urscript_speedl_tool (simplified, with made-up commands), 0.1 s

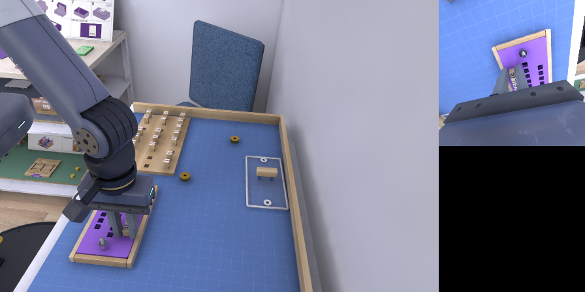R -147 471 363, 0 100 0, -100 0 8, 18. Base. Camera 518, 3 60 80, 100 -5 0

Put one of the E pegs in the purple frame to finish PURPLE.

speedl(in_tool([0.000, 0.000, 0.000, 0.00, 0.00, 0.00]), a=5)
rq_move(193)
set_base([0.000, 0.000, 0.00])
